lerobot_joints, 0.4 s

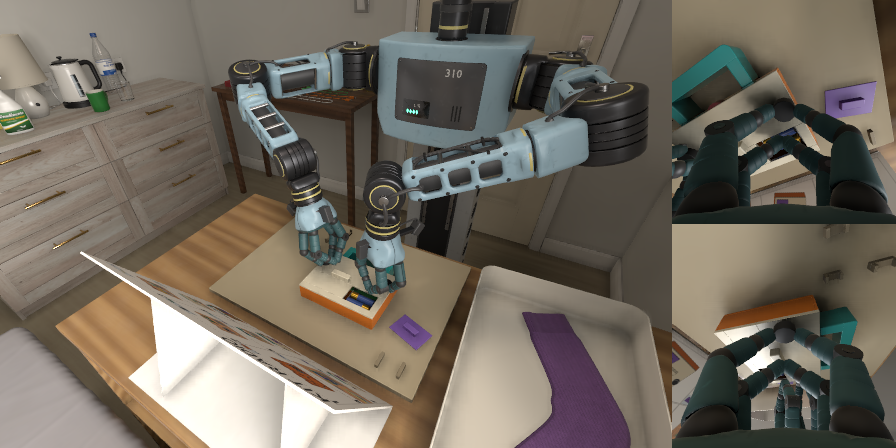R joints 90 44 -104 106 -88 55 74, 468 -78 72, 8 36 -93, -97 24 1, 17, tips 19 -15 130, 19 17 131, -19 5 127, -19 -5 127. L joints 97 19 -111 89 96 -70 -52, 481 43 65, 2 -1 -100, 50 87 0, 17, tips 20 16 130, 19 -17 131, -19 -6 127, -19 4 127. Torso joints 634. Base. Camera 914 242 563, -67 -45 -59, -53 85 -4
{"right_j1.pos": 89.7, "right_j2.pos": 43.9, "right_j3.pos": -104.5, "right_j4.pos": 106.2, "right_j5.pos": -88.3, "right_j6.pos": 54.9, "right_j7.pos": 74.3, "right_grip.pos": 15, "right_thumb_x.pos": 19.1, "right_thumb_y.pos": -15.4, "right_thumb_z.pos": 130.3, "right_index_x.pos": 18.6, "right_index_y.pos": 17.4, "right_index_z.pos": 131.4, "right_middle_x.pos": -18.6, "right_middle_y.pos": 4.7, "right_middle_z.pos": 126.6, "right_ring_x.pos": -18.6, "right_ring_y.pos": -4.7, "right_ring_z.pos": 126.6, "left_j1.pos": 96.5, "left_j2.pos": 19.4, "left_j3.pos": -111.4, "left_j4.pos": 89.1, "left_j5.pos": 95.9, "left_j6.pos": -69.8, "left_j7.pos": -52.4, "left_grip.pos": 15, "left_thumb_x.pos": 19.6, "left_thumb_y.pos": 16.4, "left_thumb_z.pos": 130.0, "left_index_x.pos": 18.6, "left_index_y.pos": -16.5, "left_index_z.pos": 130.7, "left_middle_x.pos": -18.6, "left_middle_y.pos": -5.7, "left_middle_z.pos": 127.3, "left_ring_x.pos": -18.6, "left_ring_y.pos": 3.7, "left_ring_z.pos": 126.7, "t1.pos": 634.2, "forward.pos": 0.0, "left.pos": 0.0, "turn_left.pos": 0.0}

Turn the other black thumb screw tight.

{"right_j1.pos": 91.0, "right_j2.pos": 43.6, "right_j3.pos": -106.5, "right_j4.pos": 113.4, "right_j5.pos": -107.7, "right_j6.pos": 56.1, "right_j7.pos": 122.4, "right_grip.pos": 2, "right_thumb_x.pos": 18.8, "right_thumb_y.pos": 17.0, "right_thumb_z.pos": 110.7, "right_index_x.pos": 18.6, "right_index_y.pos": -29.7, "right_index_z.pos": 94.4, "right_middle_x.pos": -18.6, "right_middle_y.pos": -27.0, "right_middle_z.pos": 100.7, "right_ring_x.pos": -18.6, "right_ring_y.pos": 26.9, "right_ring_z.pos": 100.7, "left_j1.pos": 95.2, "left_j2.pos": 19.6, "left_j3.pos": -109.6, "left_j4.pos": 90.0, "left_j5.pos": 94.7, "left_j6.pos": -70.5, "left_j7.pos": -76.6, "left_grip.pos": 2, "left_thumb_x.pos": 18.8, "left_thumb_y.pos": -15.3, "left_thumb_z.pos": 112.3, "left_index_x.pos": 18.6, "left_index_y.pos": 29.2, "left_index_z.pos": 95.7, "left_middle_x.pos": -18.6, "left_middle_y.pos": 26.7, "left_middle_z.pos": 100.5, "left_ring_x.pos": -18.6, "left_ring_y.pos": -27.5, "left_ring_z.pos": 100.0, "t1.pos": 634.3, "forward.pos": -0.1, "left.pos": 0.1, "turn_left.pos": 0.0}
